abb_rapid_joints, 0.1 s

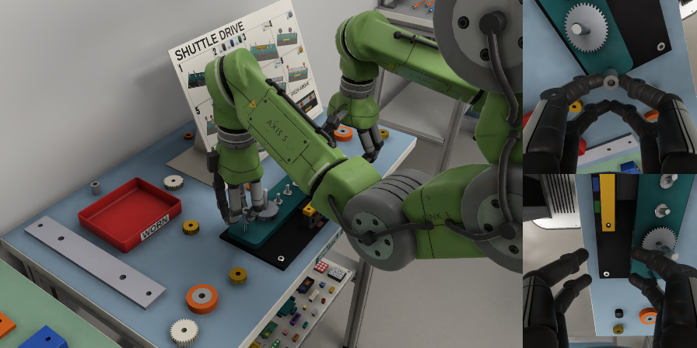R joints -12 -55 83 75 46 -130 58, 355 -142 963, 0 -1 -100, 100 0 0, 48, tips 18 -32 147, 18 32 146, -18 32 147, -18 -32 147. L joints -14 -21 59 71 54 -140 38, 440 108 954, -1 1 -100, -87 50 1, 12, tips 18 15 146, 18 -13 146, -18 -5 146, -18 6 146. Torso joints 823. Base. Camera 35 637 1530, 45 -67 -59, -82 -57 2
T_ROB_R: MoveAbsJ [-11.9,-54.5,82.7,75.0,46.4,-129.6,58.4], vmax, fine, tool0;
T_ROB_R: g_MoveTo 48.0;
T_ROB_R: Set_thumb [18.1,-31.9,146.8];
T_ROB_R: Set_index [18.4,32.0,146.3];
T_ROB_R: Set_middle [-18.4,31.9,146.9];
T_ROB_R: Set_ring [-18.4,-31.9,146.9];
T_ROB_L: MoveAbsJ [-14.4,-21.3,59.3,70.7,53.5,-140.3,38.3], vmax, fine, tool0;
T_ROB_L: g_MoveTo 12.0;
T_ROB_L: Set_thumb [18.4,15.1,146.1];
T_ROB_L: Set_index [18.4,-12.9,146.2];
T_ROB_L: Set_middle [-18.4,-4.7,145.8];
T_ROB_L: Set_ring [-18.4,6.4,145.6];
Set_torso [823.1];
Set_base [0.0,0.0,0.0];

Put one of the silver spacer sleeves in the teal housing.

T_ROB_R: Set_thumb [18.0,-31.9,146.8];
T_ROB_R: Set_index [18.4,32.1,146.3];
T_ROB_R: Set_middle [-18.4,32.0,146.8];
T_ROB_R: Set_ring [-18.4,-32.0,146.8];
T_ROB_L: MoveAbsJ [-14.4,-20.2,54.9,71.5,49.9,-135.3,34.7], vmax, fine, tool0;
T_ROB_L: g_MoveTo 0.4;
T_ROB_L: Set_thumb [18.4,6.7,142.3];
T_ROB_L: Set_index [18.4,0.3,140.6];
T_ROB_L: Set_middle [-18.4,6.7,140.5];
T_ROB_L: Set_ring [-18.4,-4.9,140.1];
